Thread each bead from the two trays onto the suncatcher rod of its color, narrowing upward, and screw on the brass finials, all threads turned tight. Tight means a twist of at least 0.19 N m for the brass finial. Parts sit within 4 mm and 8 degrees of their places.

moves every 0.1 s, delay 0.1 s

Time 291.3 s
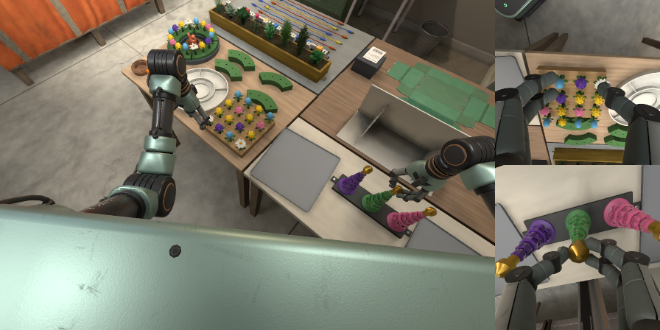C564 R617657304500600500553500415018t500482645i512517646m488516646e621594224 L454646366508599508427501568050t500534646i512467647m488467647e441616287

hold
hold
hold
R501498499500499499500t500511496i500491497m500492497
R501498499500496499500t500499500i500499500m500499500
R501498499500492500500t500499500i500501500m500501500
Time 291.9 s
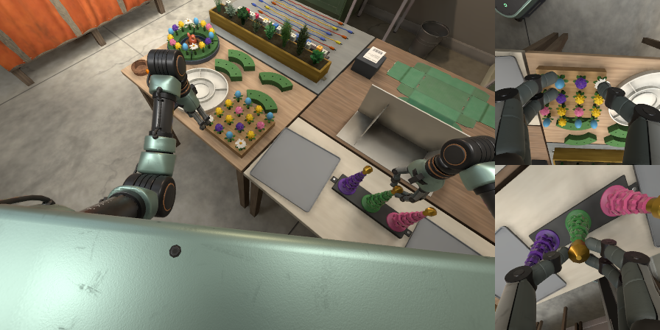C564 R617657304500600500534500406018t500482645i512517646m488516646e621594224 L454646366508599508427501568050t500534646i512467647m488467647e440616287

R501498499500486500500t500498500i500503500m500503500
R500499499500474500500t500498500i500503500m500503500
R499499498500463500500
R499499498500458500500m500502500
R499498498500456500500
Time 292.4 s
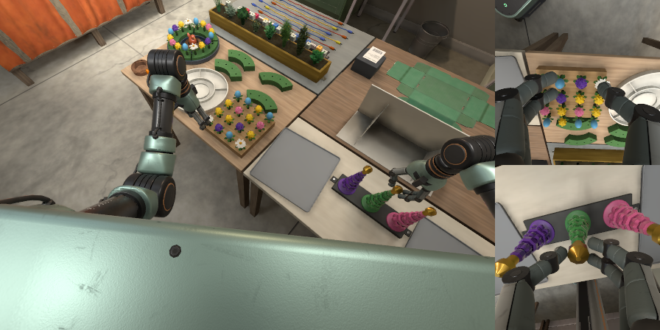C564 R617656304500600500566500425025t500478646i512521647m488520647e621594224 L454646366508599508427501568050t500534646i512467647m488467647e440616287

R499498498500456500500
R498499498501457500500
R499499498501463500500
R499499498500472500500
R499499499500484500500t500499500
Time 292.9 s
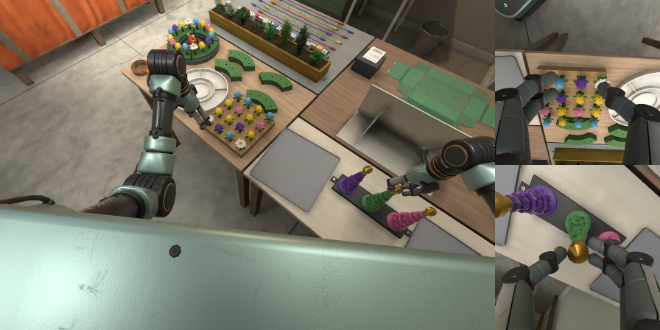C564 R617656303500600501600500492026t500478646i512521647m488521647e622593223 L454646366508599508427501568050t500534646i512467647m488467647e440616287

R499499499500494500500
Rm500501500
hold
Rt500505500i500495500m500496500
R499498499500502500500t500506500m500495500
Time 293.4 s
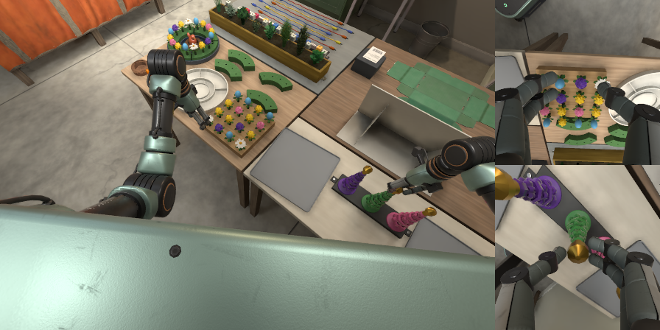C564 R617656303500600501600500507027t500477646i512521647m488522647e622593223 L454646366508599508427501568050t500534646i512467647m488467647e440616287

R499498499500503500500t500506500i500495500m500495500
R499499499500504500500t500500499i500499500m500495500
R499499499500506500500t500506498i500495499m500496499
R499499499500511500500t500516494i500488496m500489496
R499499499500516500500t500525489i500482493m500483493
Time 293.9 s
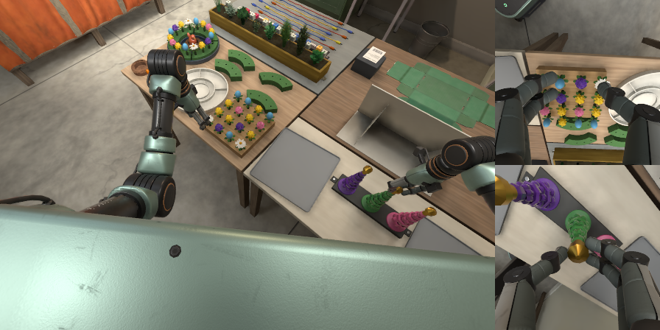C564 R617656303499600500600501499020t500480646i512517647m488517647e621593224 L454646366508599508427501568050t500534646i512467647m488467647e440616287

R499499499500517499500t500527487i500480491m500481492
R500498499500516499500i500479491m500481492
R500498499500519500500
R500498499500524500500
R500498499500528500500
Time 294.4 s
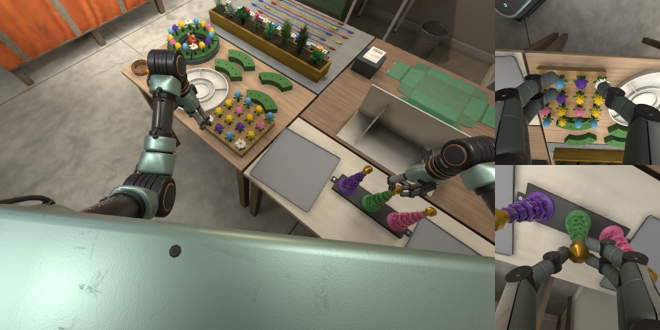C564 R617656303500600500594500466017t500482645i512516647m488516646e621594224 L454646366508599508427501568050t500534646i512467647m488467647e440616287

R500498499501528500500
R500498499501525500500
R500498499500522500500
R500498499500519500500
R500498499500514500500
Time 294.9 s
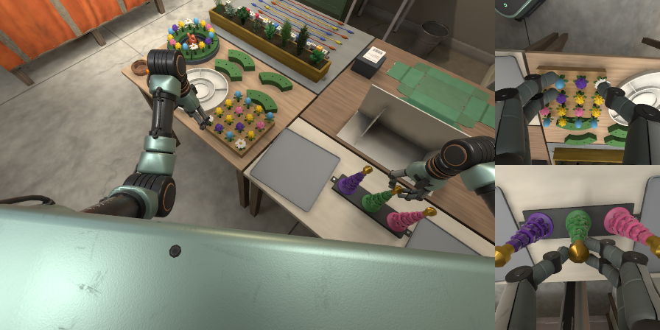C564 R617657304500600500570500429017t500482645i512516647m488516646e621594224 L454646366508599508427501568050t500534646i512467647m488467647e440616287

R500498499500508500500
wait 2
R500499499t500520491i500485494m500485494
Rt500507497i500495498m500495498
Rt500499500i500501500m500501500
Rt500498500i500502500m500502500
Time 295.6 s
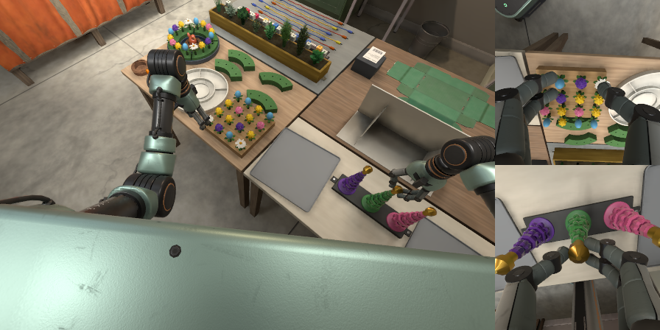C564 R617657304500600500564500423018t500482645i512516647m488517647e621594224 L454646366508599508427501568050t500534646i512467647m488467647e440616287

R499498498t500497500i500504500m500503500
R498497497t500497500i500504500m500504500
R493496492t500489500i500512500m500511500
R487496485500499500500t500482500i500519500m500518500
R476492476500497500500m500516500
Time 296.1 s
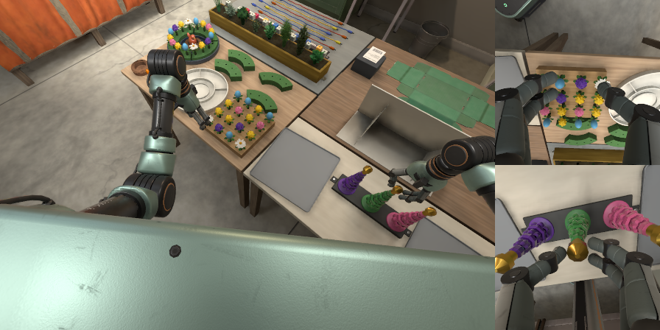C564 R616656303500600501563500422031t500475646i512523647m488523647e622592223 L454646366508599508427501568050t500534646i512467647m488467647e440616287

R466486473499494501500
R461475481499488501500
R460466493499484501500
R464465501500485500500
R469470504501488499500
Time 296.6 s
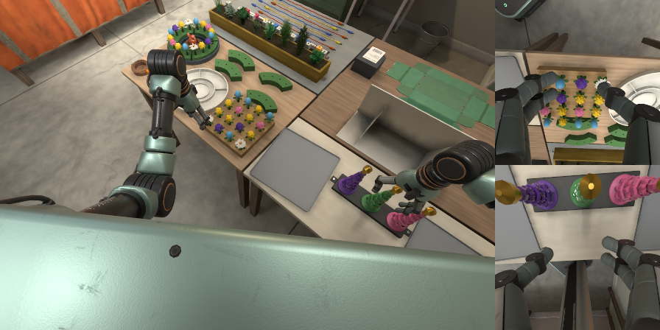C564 R599646294499600499575500434061t500460646i512538647m488538647e627582220 L454646366508599508427500568050t500534646i512467647m488467647e440616288

R478479503500492499500
R487486501500496500500
R494492499
hold
hold
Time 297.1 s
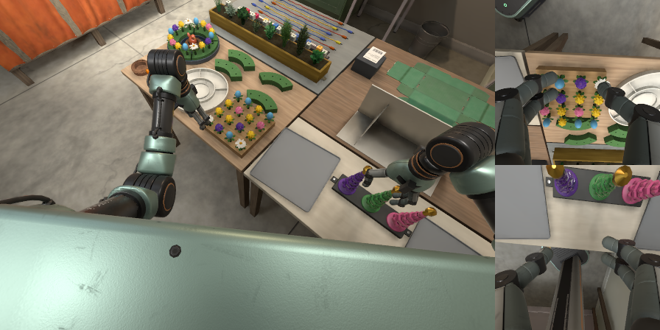C564 R589636295500600500583500444062t500460646i512539647m488538647e620596224 L454646366508599508427501568050t500534646i512467647m488467647e441616287

hold
hold
R499499499
R499499499
hold
hold
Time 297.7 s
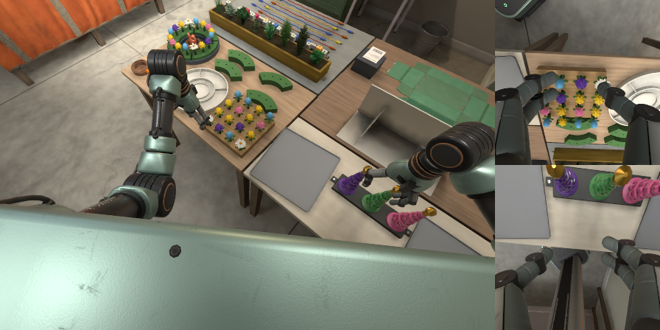C564 R589636295500600500583500444062t500460646i512539647m488538647e619596224 L454646366508599508427501568050t500534646i512467647m488467647e440616287

hold
hold
hold
hold
hold
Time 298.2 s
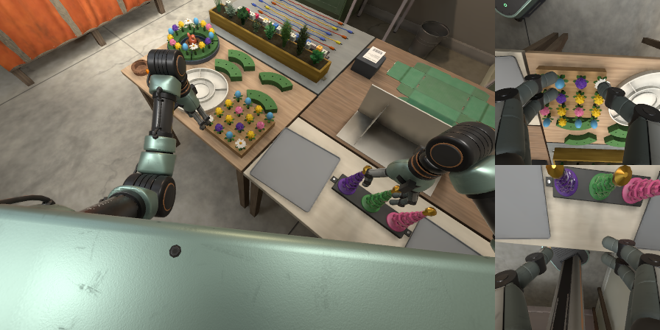C564 R589636295500600500583500444062t500460646i512539647m488538647e619596224 L454646366508599508427501568050t500534646i512467647m488467647e440616287

hold
hold
hold
hold
hold
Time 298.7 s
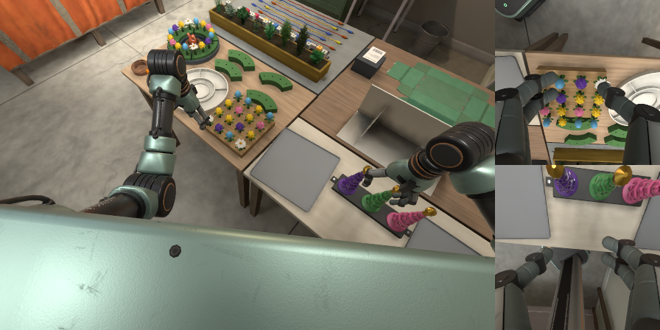C564 R589636295500600500583500444062t500460646i512539647m488538647e619596224 L454646366508599508427501568050t500534646i512467647m488467647e440616287

done
